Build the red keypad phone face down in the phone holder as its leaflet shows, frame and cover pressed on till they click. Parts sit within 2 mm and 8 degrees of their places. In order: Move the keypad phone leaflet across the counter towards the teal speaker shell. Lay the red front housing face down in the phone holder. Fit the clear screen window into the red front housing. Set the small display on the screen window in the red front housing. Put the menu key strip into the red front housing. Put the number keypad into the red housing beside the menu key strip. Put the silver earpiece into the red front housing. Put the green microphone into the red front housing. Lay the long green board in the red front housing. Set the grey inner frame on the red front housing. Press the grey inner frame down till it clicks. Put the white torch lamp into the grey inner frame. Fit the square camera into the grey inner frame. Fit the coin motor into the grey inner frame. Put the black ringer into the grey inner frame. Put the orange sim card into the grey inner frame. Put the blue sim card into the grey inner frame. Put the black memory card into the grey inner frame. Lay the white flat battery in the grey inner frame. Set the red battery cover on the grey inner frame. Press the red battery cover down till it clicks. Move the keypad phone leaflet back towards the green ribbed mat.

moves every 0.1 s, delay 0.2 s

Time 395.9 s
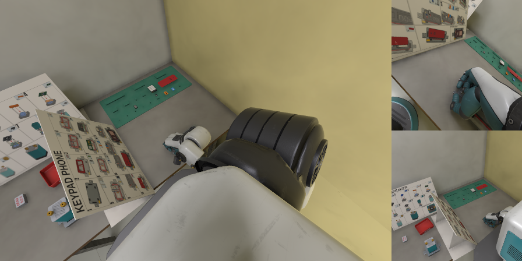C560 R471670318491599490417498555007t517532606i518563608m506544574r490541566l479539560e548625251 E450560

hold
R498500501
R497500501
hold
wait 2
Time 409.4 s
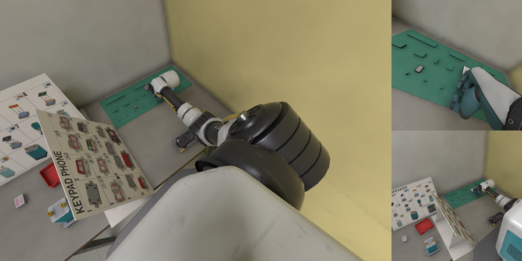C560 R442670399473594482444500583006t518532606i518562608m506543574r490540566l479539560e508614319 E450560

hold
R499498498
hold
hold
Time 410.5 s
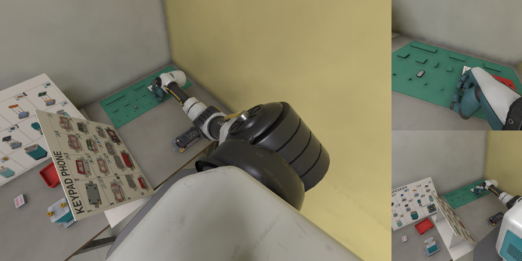C560 R442670399465591476444500583006t518532606i518562608m506543574r490540566l479539560e510613321 E450560

hold
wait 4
R500499498
R499500498
hold
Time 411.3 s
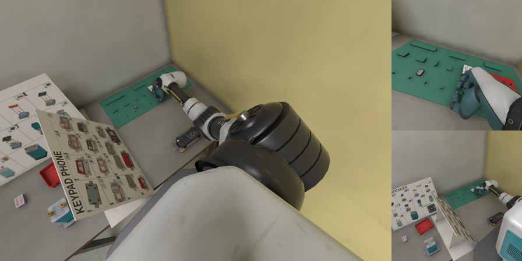C560 R442671399465591476444500583006t518532606i518562608m506543574r490540566l479539560e510613321 E450560

hold
hold
Rt500505500i501495500
hold
Ri501495500
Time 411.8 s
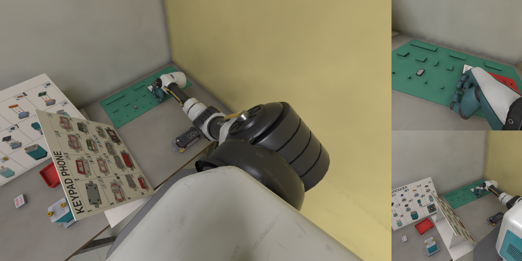C560 R442671399465591476444500583004t518533606i518561608m506543574r490540566l479539560e509613320 E450560

Ri500495500
Rt500497500i500499500
Rt500499499i500498498m500500499r500500499l500500499
Rt500501498m500500497r500500497l500500497
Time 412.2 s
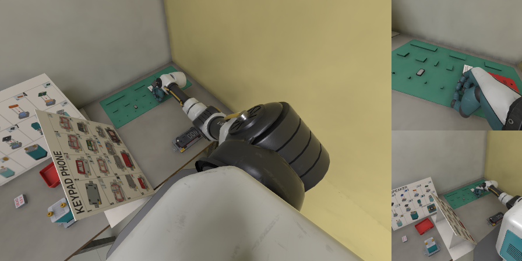C560 R442671399465591476444500583000t518536606i519557609m506543574r490540566l479539560e509613321 E450560

Rt500502499i500497499
Rm500500497r500500497l501500497
Rm500500497l500501498
Rr499501498
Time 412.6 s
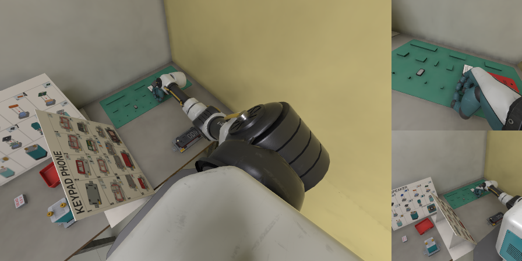C560 R442671399465591476444500583000t518535606i519556608m506543571r491540562l479539556e509613320 E450560

hold
hold
hold
hold
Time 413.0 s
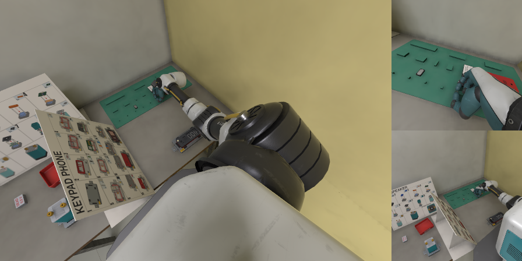C560 R442671399465591476444500583000t518535606i519556608m506543569r490541561l478540555e509613321 E450560

R500496498
R499494497
R498494497
R498494497
hold
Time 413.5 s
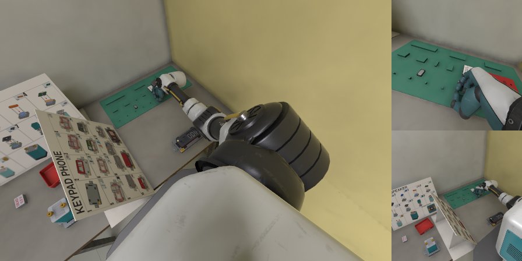C560 R441670399465591476444500583000t518535606i519556608m506543569r490541561l478540555e510613320 E450560

hold
hold
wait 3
R499497498504500495500
R497496498509500490500
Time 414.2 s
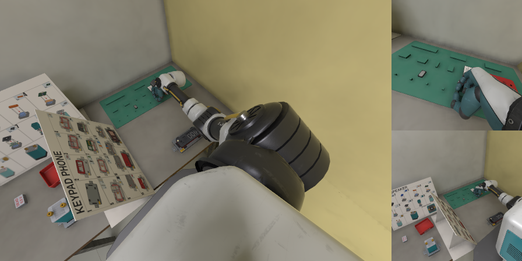C560 R441669398465591476444500583000t518535606i519556608m506543569r490541561l478540555e510614320 E450560

R496496497511500487500
R497497498511500486500
R497497498511500487500
R497497498511500487500
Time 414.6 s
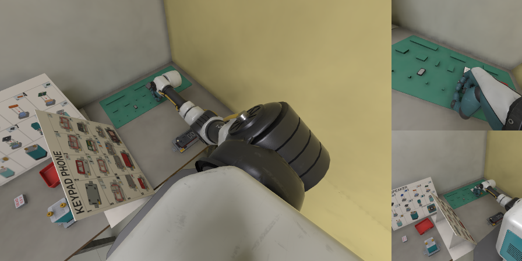C560 R441669399481598489444499583000t518535606i519556608m506543569r490541561l478540555e505616316 E450560

R498498497511500487500
R498498497511500487500
R499498497511500486500
R498497498511500486500
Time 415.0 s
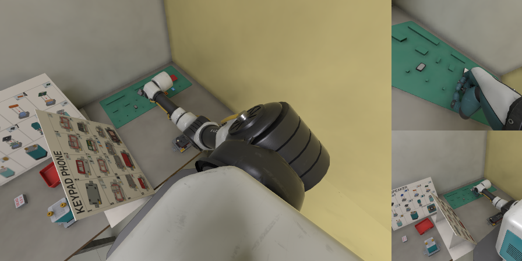C560 R441669399497600502444497583000t518535606i519556608m506543569r490541561l478540555e499617311 E450560

R498498497511500487500
R498499497511500487500
R499499498511500487500
R499498498511500487500
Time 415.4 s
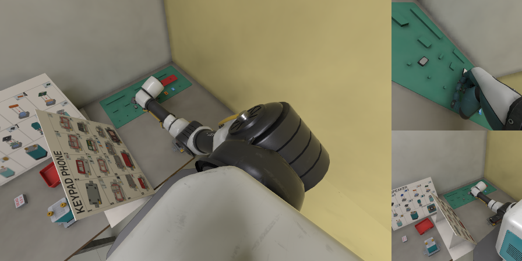C560 R441669399519596519443495582000t518535606i519556608m506543569r490541561l478540555e493617307 E450560

R499499497511500487500
R499500497511500487500
R498500498511500487500
R499500498511500487500
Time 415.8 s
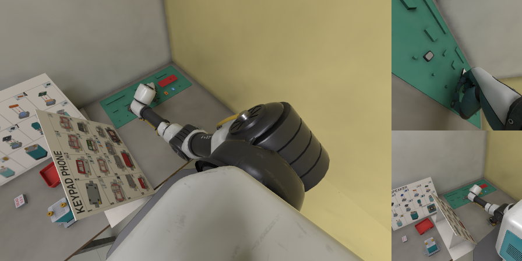C560 R441669399534589531442494581000t518535606i519556608m506543569r490541561l478540555e488617304 E450560

R499500498511500487500
R499501497511500487500
R499500498511500487500
R500500498510500488500t500502500i500497498
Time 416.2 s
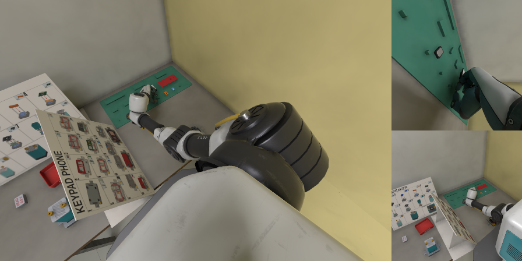C560 R441669399550575543441493580000t518535606i519556608m506543569r490541561l478540555e484615303 E450560

R500499499507500492500
hold
hold
hold
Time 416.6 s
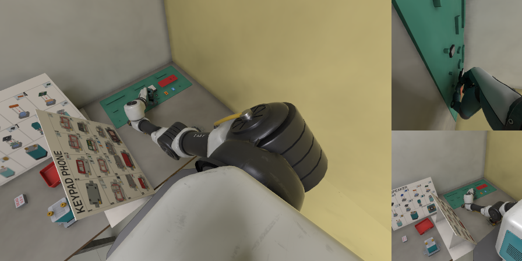C560 R441669399560561551440492580000t518535607i519555608m506543569r490541561l478540555e481612305 E450560

hold
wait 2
R500500498
R501501498
hold
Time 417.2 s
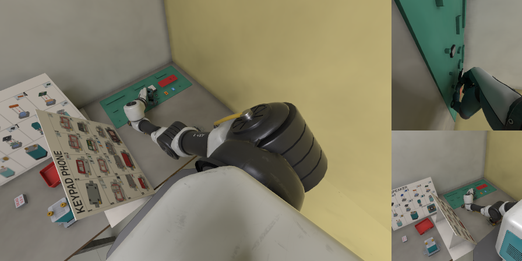C560 R441669400560561551440492580000t518535607i519555608m506543569r490541561l478540555e481612305 E450560

Ri500498499
R500499498t500501500i500499500
Rt500499500i500501500
Rt500496500i499503500
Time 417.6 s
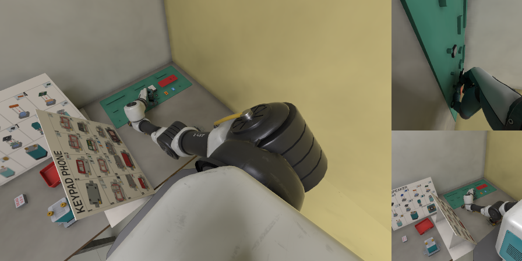C560 R441670399560561551440492580000t517535607i519555608m506543569r490541561l478540555e481612305 E450560

Rt501494502i500505500
hold
Rt501496501i500502500
R501499499t501497500
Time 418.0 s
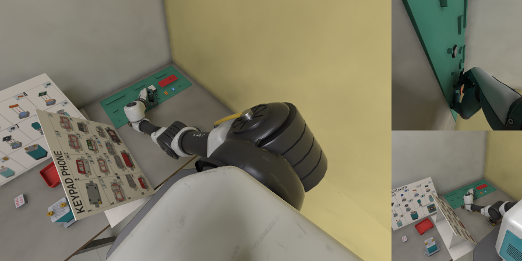C560 R441670399560561551440492580004t517532607i518559608m506543569r490541561l478540555e481612305 E450560

Rt501497500
Rt501497500
hold
hold
Rt502498501
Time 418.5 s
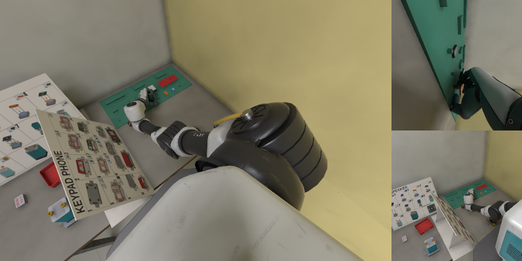C560 R441670399560561551440492580008t517529606i518560608m506543569r490541561l478540555e481612305 E450560

hold
hold
Rt502498502
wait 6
R500498498495500506500
R499496497490500512500
R499495497488500515500
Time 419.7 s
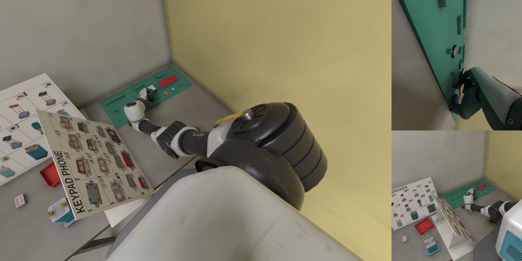C560 R441670399558564550440493580008t517529607i518560608m506543569r490541561l478540555e482613305 E450560

R500495498488500515500
R501495499488500515500t500501500i500501500
R501495500488500515500t499503499i500502500m500500503r500500502l500500502
R501496500488500516500m500500504r500499503
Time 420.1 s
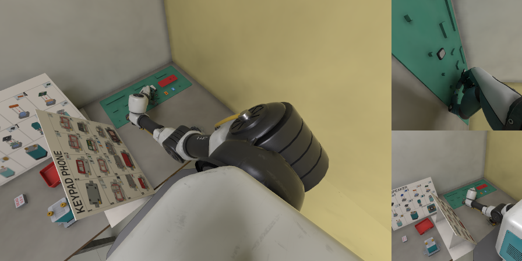C560 R440669398542583537442494581009t519528608i518561608m506543569r490541561l478540555e487616303 E450560

R501496500488500516500t499502499m500500504
R502497500488500515500m500500503r500500502l500500502
R501498500487500515500r500500502
R501498500488500515500r500500502
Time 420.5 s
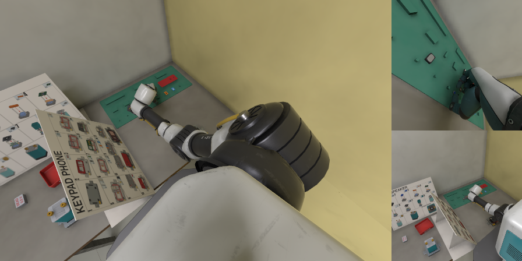C560 R440669398522595521443495582007t518531606i518562608m506543573r490540564l478540557e492618305 E450560

R502498500488500515500l501500501
R502499499487500515500
R502498500487500515500l501499501
R502499500487500515500
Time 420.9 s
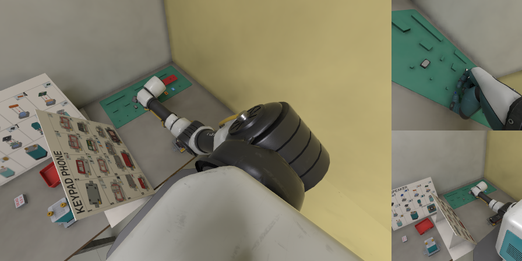C560 R439670398500600504444497583007t518531606i518562608m506543574r490540566l478540559e498617310 E450560

R501499500489500514500
R501499500493500510500
hold
R500498498
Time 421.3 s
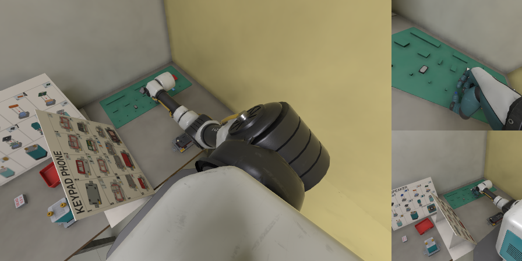C560 R439670398482598489444499583007t518531606i518562608m506543574r490540566l479539560e504616315 E450560

hold
hold
hold
hold
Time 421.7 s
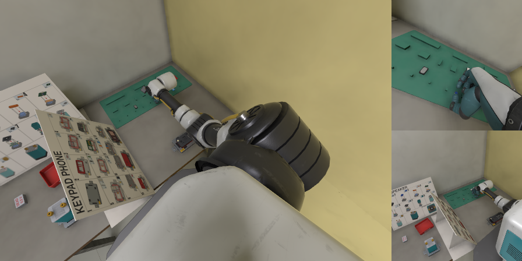C560 R439670398481598489444499583007t518531606i518562608m506543574r490540566l479539560e504616315 E450560

hold
hold
R501501499
R502504499
R502503499
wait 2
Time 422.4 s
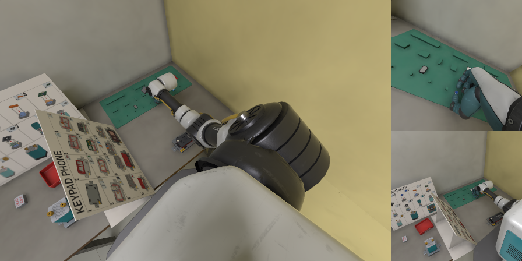C560 R439671398481598489444499583007t518531606i518562608m506543574r490540566l479539560e504616315 E450560

Rt500505500i500495500
hold
Ri500495500
Rt500502500i501495500
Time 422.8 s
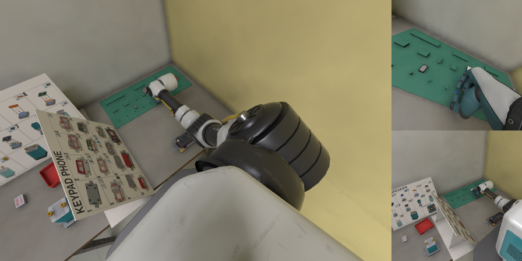C560 R440672398481598489444499583002t518534606i518559608m506543574r490540566l479539560e504616315 E450560

Ri501495500
Rt500498500i500499500
Rt500500498i500498498m500500499r500500499l500500499
Rt500501498m500500497r500500497l500500497
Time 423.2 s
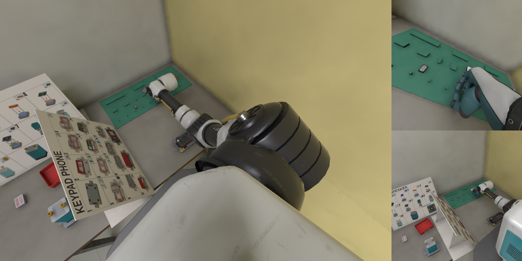C560 R440672398481598489444498583000t518535607i519555609m506543574r490540566l479539560e504616315 E450560

Rt500503498i500496498
Rt500503499m500500497r500500497l501500497
Rm500500497r500500497l501501498
Rm500500497r500501498
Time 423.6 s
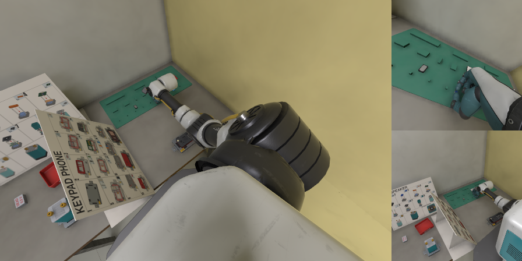C560 R440672398481598489444499583000t517535606i519555608m506543570r490540562l479539556e504616315 E450560

Rm500501498l500501499
Ri500497499r500501499
R500495499
R500492499
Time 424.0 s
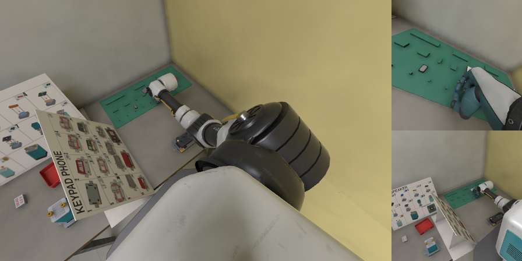C560 R440672398481598489444499583000t517535606i519555608m506544568r490541561l479540555e504616315 E450560

R501491499
R501491498
hold
hold
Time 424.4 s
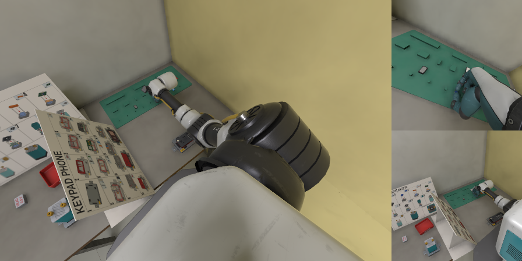C560 R440669398481598489444498583000t517535606i519555609m506544568r490541560l479540555e505616315 E450560

hold
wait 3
R500501499
R500504499
R500505499
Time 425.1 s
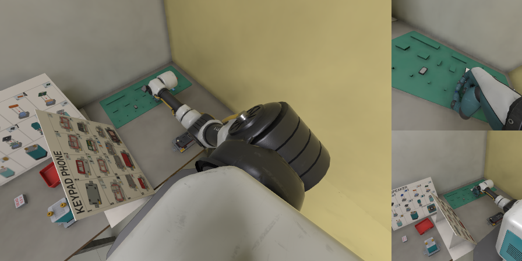C560 R440669398481598489444499583000t517535606i519555609m506544568r490541560l479540555e505616315 E450560

R500504499
hold
R500500498t500502499
Rt500501500i500499500
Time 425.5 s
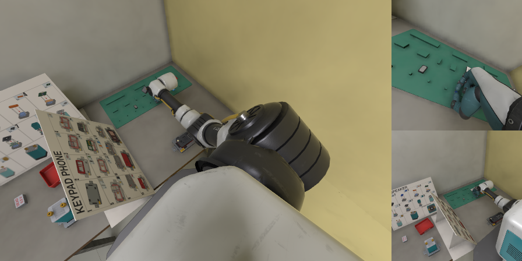C560 R440671398481598489444499583000t517535606i519555609m506544568r490541560l479540555e504616315 E450560

Rt500499500i500501500
Rt500496501i500504500
Rt500494501i499506500
Rt500498500i499507500m500500502r500500502l500500502
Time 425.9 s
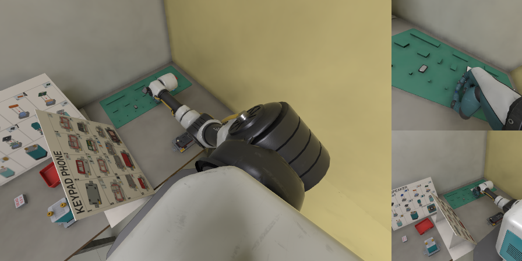C560 R440672398481598489444498583001t517534606i519555609m506544568r490541560l479540555e504616315 E450560

hold
Rm500500502r500500502
Rm500500502r500500502l500500501
Ri500500499m500499503r500500502l501499502
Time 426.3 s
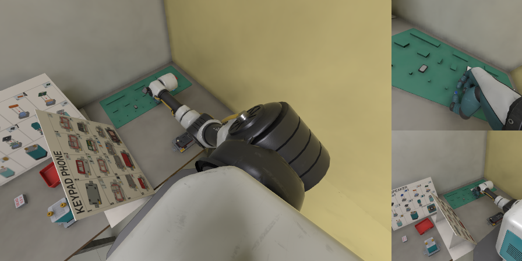C560 R440672398481598489444499583008t517531606i518563609m506544570r490541563l478540557e504616315 E450560

Ri500499499m500499503r500500502l501499502
Rm500500502r500500502l500499502
Rm500500502
Rl500500501
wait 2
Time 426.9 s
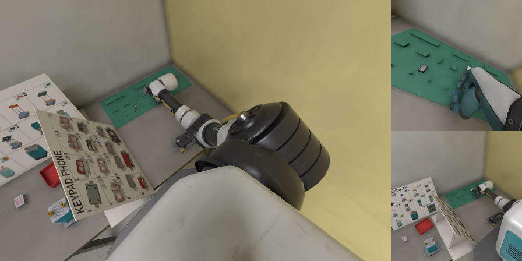C560 R440672398481598489444499583007t517531606i518562608m506543574r490541566l479539560e504616315 E450560

hold
R501498498502501501500
R502497497503501502500
R501498497503501502500
hold
R500498498
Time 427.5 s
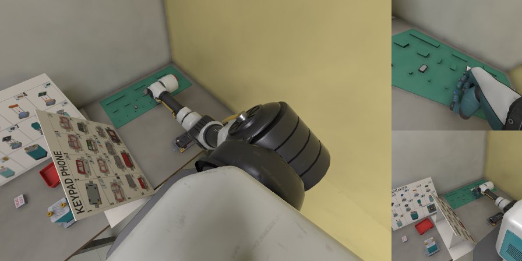C560 R440671398479597492445495583006t517531606i518562608m506543574r490541566l479539560e506618313 E450560

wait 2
R500498499
Rt500505500i500495500
hold
Ri500495500
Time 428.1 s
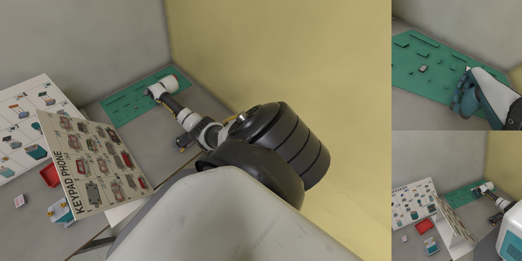C560 R440671397479597493445495583005t517532606i518561608m506543574r490541566l479539560e506618313 E450560

Ri501495500
Rt500501500i501495500
Rt500497500i500499500
Rt500500498i500498498m500500499r500500499l500500499
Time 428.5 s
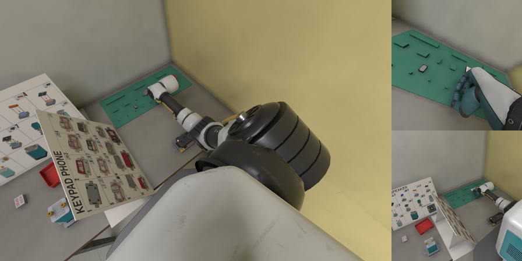C560 R440671398479597493445494583000t517536607i519556609m507543574r490541566l479539560e506618313 E450560

Rt501502498i501496498m500500497r500500497l501500497
Rt501504499
Rm500500497r500500497l501500497
Ri500497498m500500497r500500497l500500498
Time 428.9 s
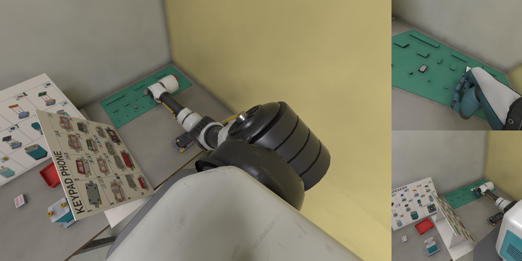C560 R440671397479597493445494583000t518535606i519554608m507543572r490541563l479539557e506618313 E450560

Rm500500497l500500498
Rm500500497r500501498l500501498
hold
hold
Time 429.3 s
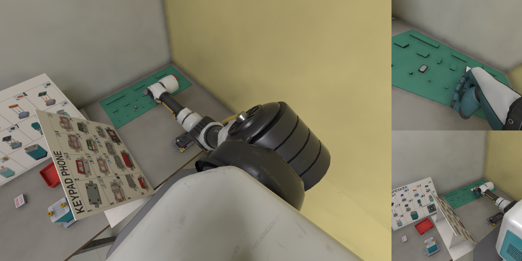C560 R440671398479597493445494583000t518535607i519554608m507543568r490541560l479540554e506618313 E450560

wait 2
Rt500502499i500498499
Rt499500500i500499500
Rt500498500i500502500
Rt500495500i499505500
Ri499508500m500500501r500500501l500500501
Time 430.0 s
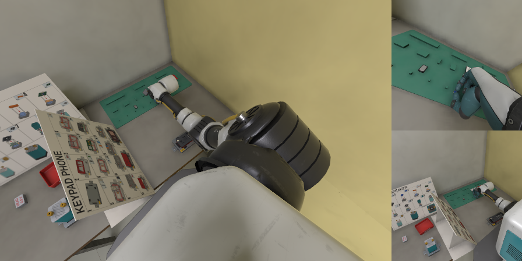C560 R440671398479597493445495583000t517535607i519555608m507543567r490541560l479540554e506618313 E450560

Rt500499500m500500502r500500502l500500502
Rm500500505
Rm500500505r500500502l500500502
Rm500500504r500500502
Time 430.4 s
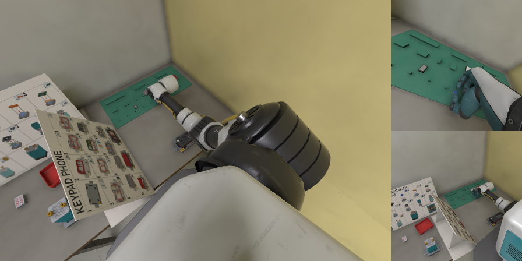C560 R440671397479597493445495583006t517532607i518562608m507543570r490541561l479540555e506618313 E450560

Rl500500502
Rm500501501r499500502
hold
Rr500500502l500500501
hold
Rr500499501l500499501
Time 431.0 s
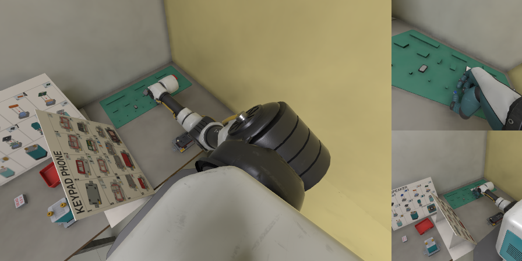C560 R440671397479597493445495583007t517532607i518563608m507544574r490540566l478540559e506618313 E450560

Rr500499501
hold
Rl501500501
hold
hold
R499498497498499499500
R499499496497499498500
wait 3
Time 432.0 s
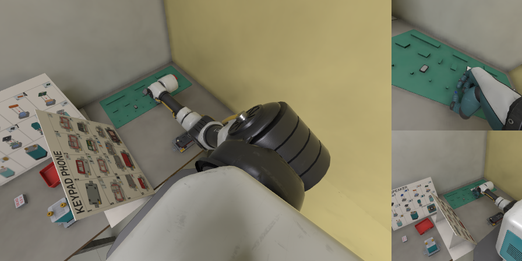C560 R440672397481598490444498583007t517532606i518563608m507544574r490540566l479539560e505617314 E450560

Rt500505500i501494500
hold
Ri501494500
Ri500494499
Rt500498500i500499499
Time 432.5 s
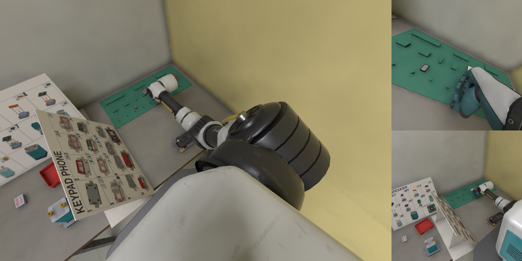C560 R440672397481598490444498583000t517536606i519558608m507544574r490540566l479539560e505617314 E450560

Rt500499499i500497498r500500499l500500499
Rt501501498m500500497r500500497l500500497
Rt501502499i501496499
Rt500502499i500497499m500500497r500500497l500500497
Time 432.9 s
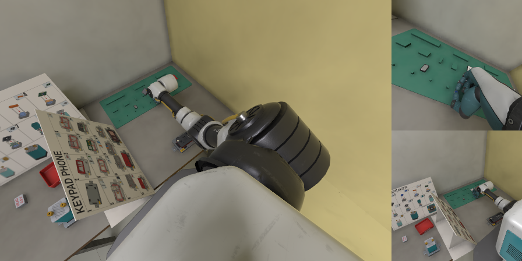C560 R440672397481598490444498583000t518535606i519555608m507544573r490540565l479540559e505617314 E450560

Rm500500497r500500497
Rr500501498l500501498
hold
hold
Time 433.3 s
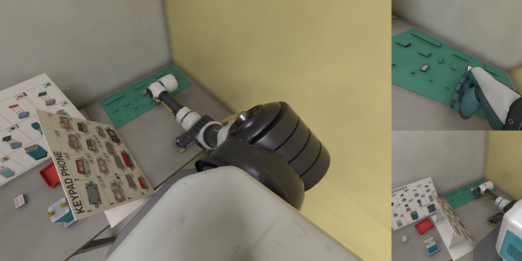C560 R440672397481598490444498583000t518534606i519555608m507544569r490540562l478540556e505617314 E450560

hold
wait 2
R500495499
R500492499
R500490499
